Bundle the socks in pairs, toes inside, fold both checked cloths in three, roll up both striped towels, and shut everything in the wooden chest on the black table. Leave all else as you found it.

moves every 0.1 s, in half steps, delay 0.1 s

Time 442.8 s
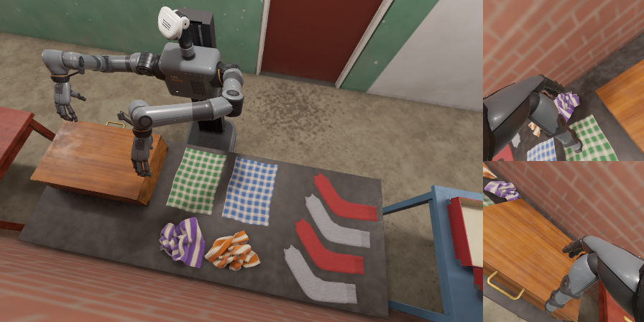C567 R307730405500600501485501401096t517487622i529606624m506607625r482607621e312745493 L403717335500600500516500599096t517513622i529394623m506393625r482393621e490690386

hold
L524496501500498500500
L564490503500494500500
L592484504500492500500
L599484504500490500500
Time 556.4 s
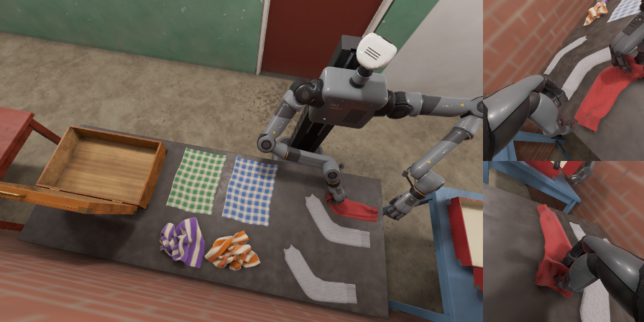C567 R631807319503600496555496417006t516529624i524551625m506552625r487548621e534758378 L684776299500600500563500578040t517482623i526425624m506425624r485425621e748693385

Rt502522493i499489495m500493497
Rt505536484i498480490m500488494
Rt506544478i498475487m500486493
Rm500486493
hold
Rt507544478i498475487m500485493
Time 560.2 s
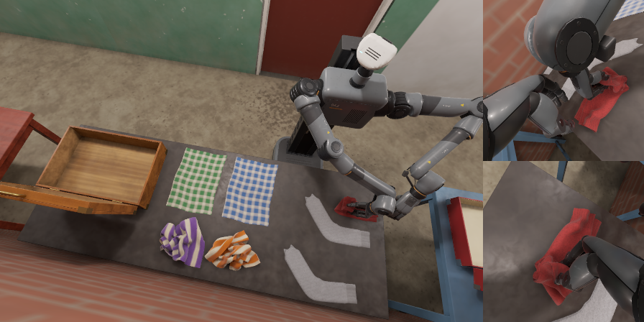C567 R650804304438574526569567471003t517530624i524549624m506550625r487548621e599726353 L684776299500600500563500578040t517482623i526425624m506425624r485425621e748693385

hold
hold
Rt506546476
Rt504537484i499484492m500492495r500504500
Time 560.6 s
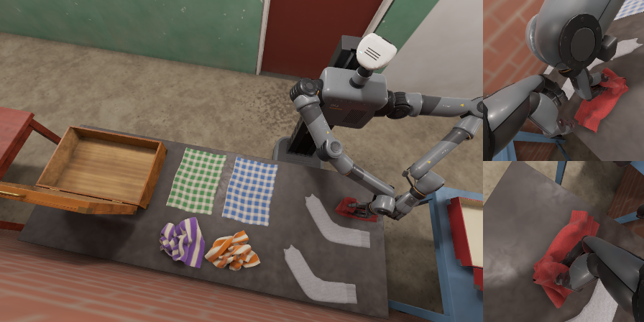C567 R651804304439575526569566471003t517530624i524549624m506550625r487548621e599726353 L684776299500600500563500578040t517482623i526425624m506425624r485425621e748693385

Rt501516495i500505500m500507499r499513500
Rt500497499i502517501m500515500r498518500
Rt499493499i502519500m500519500r499513500
Rt499489500i502517498m500516499r499510500
Rt500492500i501509499m500513499r499506500
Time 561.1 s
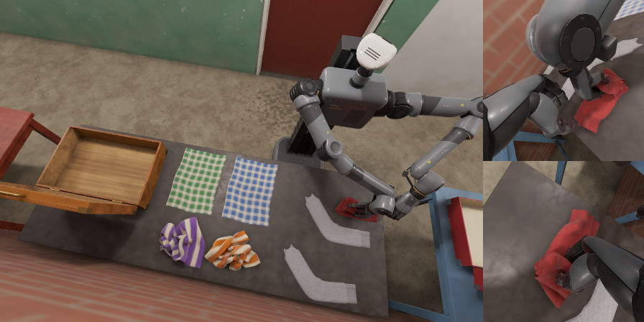C567 R651804304439575526569566471020t517528623i525565625m506563624r486564621e599726353 L684776299500600500563500578040t517482623i526425624m506425624r485425621e748693385

Rt500498500i500504500m500511500
Rm500510501
R501504498500500500500i500500501
Rt500501500m500509502
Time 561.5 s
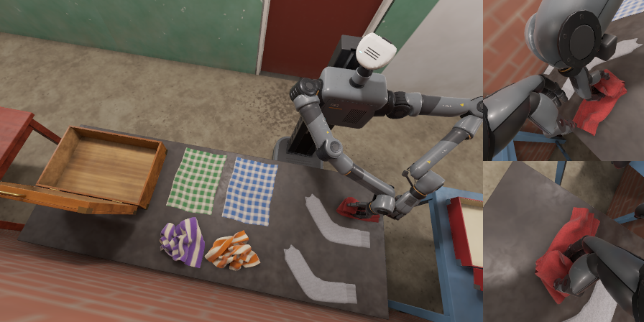C567 R651804304440576525570565471029t517524623i526570625m506568622r485570621e598726353 L684776299500600500563500578040t517482623i526425624m506425624r485425621e748693385

Rm500509503
hold
Ri500499500m500509504
R506500499500500497500
R512494494499500494500
R515490494499500494500m500507502
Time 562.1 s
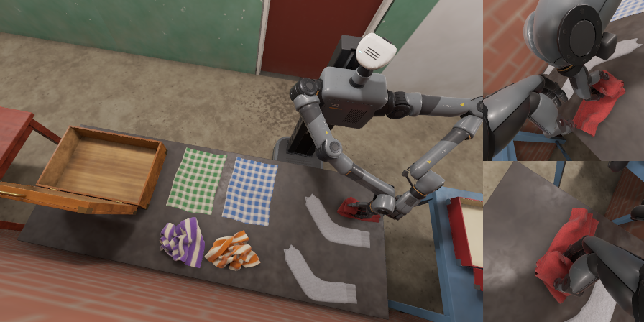C567 R652803303441577525571564470031t517524623i526569625m506573625r485570621e598725352 L684776299500600500563500578040t517482623i526425624m506425624r485425621e748693385

R517486495498500493500
R512476494493500487500m500501501
R505466497489500478500m500496499e428476471
R500462497488500473500m500493498e416472471
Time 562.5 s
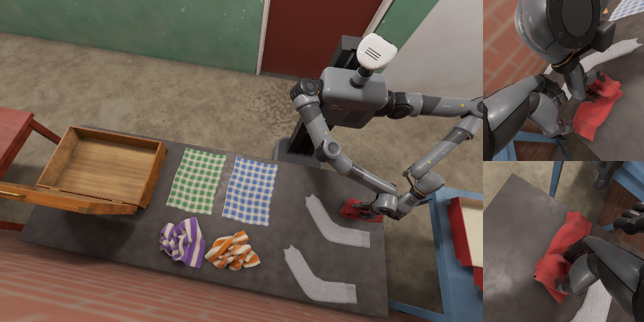C567 R655799302449584521577555468032t517524623i526569625m506576627r485570621e591722349 L685776299500600500563500578040t517482623i526425624m506425624r485425621e748693385

R498464499490500471500
R493470502490502471500m500496499
R485476506488502473500
R478476508490500474500
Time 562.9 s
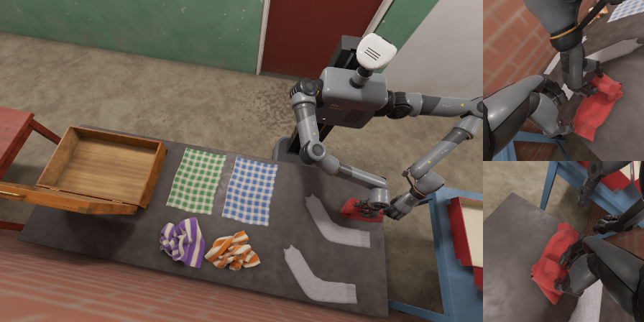C567 R655793302468594513586535463029t517524623i526569625m506569625r485570621e572720346 L685776299500600500563500578040t517482623i526425624m506425624r485425621e748693385

R475476509491500473500
R477478507488500473500
R478480508488500473500
R480480509490500474500e431508519
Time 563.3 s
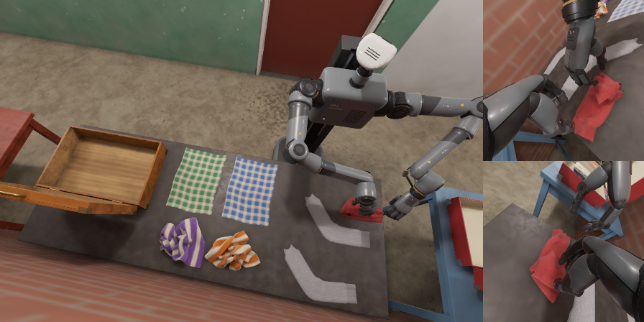C567 R650788304488599505591513462029t517524623i526569625m506569625r485570621e555722348 L684776299500600500563500578040t517482623i526425624m506425624r485425621e748693385

R478480508491500475500e437508521
R485488506494500482500e459508516
hold
hold
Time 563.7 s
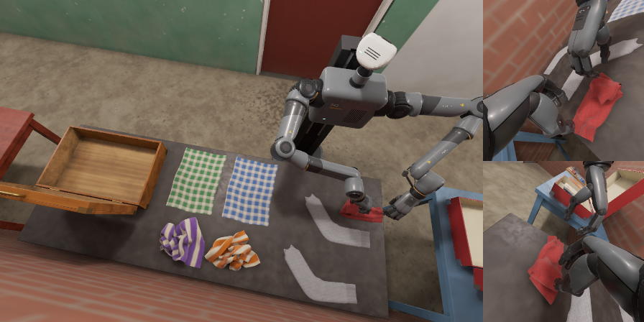C567 R648785305501600500592499461029t517524623i526569625m506569625r485570621e545723351 L684776299500600500563500578040t517482623i526425624m506425624r485425621e748693385

hold
hold
hold
hold
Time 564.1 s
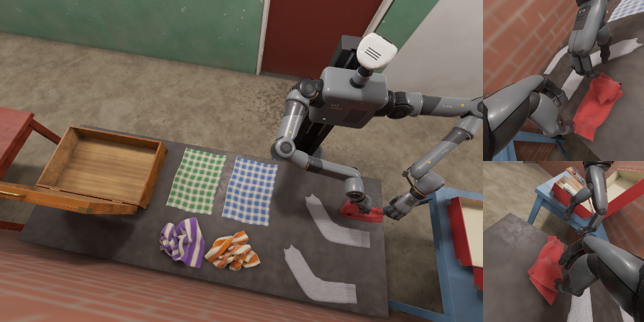C567 R648785305500600500592500461029t517524623i526569625m506569625r485570621e546723351 L684776299500600500563500578040t517482623i526425624m506425624r485425621e748693385

hold
R497510500498498496500t500495500i501505500m500506500r500505500
R494518501498498493500t500489500i501511500m500511500r499511500
R492524501496498492500
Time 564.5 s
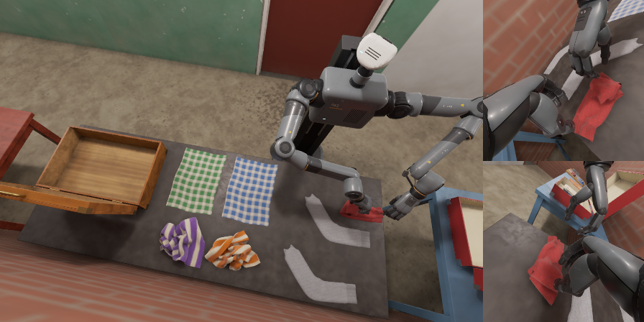C567 R648787305503600500593497462037t517520623i526574625m506574625r485574621e544725352 L685776299500600500563500578040t517482623i526425624m506425624r485425621e748693385

R492522501495496491500
R492524501497496490500
R493522499497496490500
R493524499496496492500
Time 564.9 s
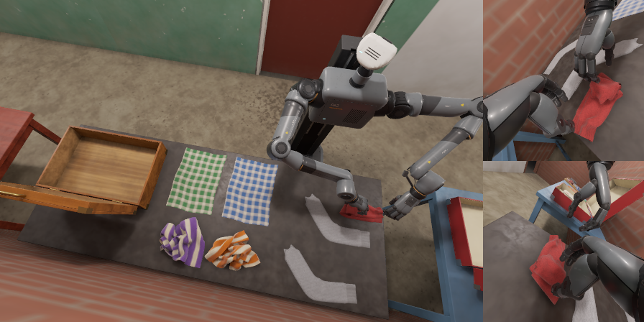C567 R646792305510599497593490465050t517514623i527580625m506580625r484580621e542729355 L684776299500600500563500578040t517482623i526425624m506425624r485425621e748693385

R493524499495496491500
R492524501496496489500
R493522499496498492500
R496514499498500496500
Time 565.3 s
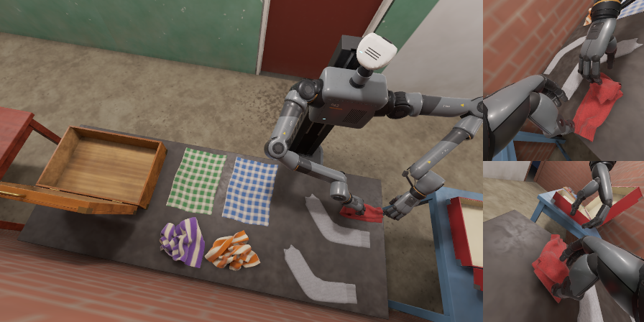C567 R645797305516598494593483468050t517513623i527580625m506580625r484580621e539733357 L684776299500600500563500578040t517482623i526425624m506425624r485425621e748693385

hold
hold
R499508502
R499516502
R500520500
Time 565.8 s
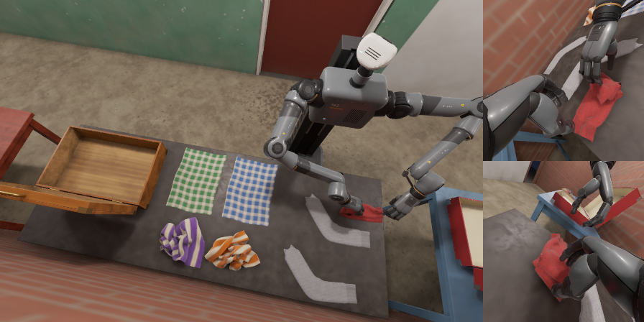C567 R645799305517598494593482468050t517513623i527580625m506580625r484580621e539734358 L684776299500600500563500578040t517482623i526425624m506425624r485425621e748693385

R501518498500498500500
R500518500
R500516500
R500518500
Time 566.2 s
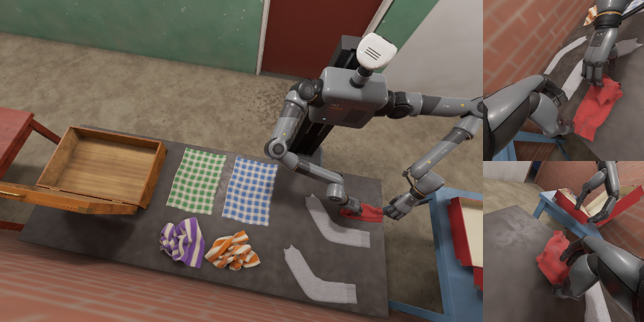C567 R645803305517598494593482469050t517513623i527580625m506580625r484580621e541735358 L684776299500600500563500578040t517482623i526425624m506425624r485425621e748693385

R500518500
R499520502
R499518502
R500514500
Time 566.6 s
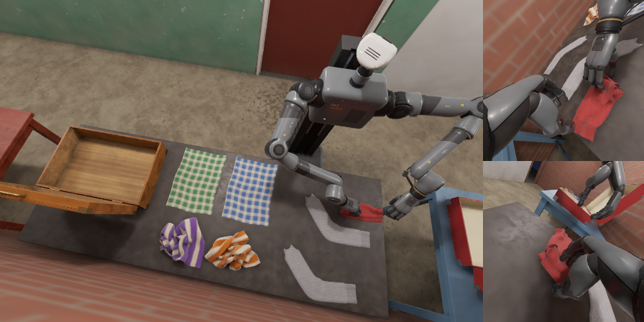C567 R645807305517598494593482469051t517513623i527580625m506580625r484580621e541737358 L684776299500600500563500578040t517482623i526425624m506425624r485425621e748693385

Ri500499500
hold
hold
R500508500501500498500t500505500i500495500m500495500r500495500
R501508498
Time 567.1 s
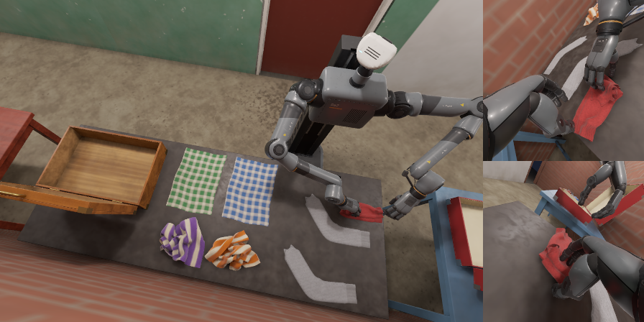C567 R645807305518598494593481469051t517513623i527580625m506580624r484580621e541738358 L684776299500600500563500578040t517482623i526425624m506425624r485425621e748693385

R504510498500502497500i500495500r500495500
R504510498500502497500t500504500i500495500m500496500r500495500
R503508500498500496500t500504500i500495500m500496500r500495500
R504510498498500496500i500495500m500496500r500495500
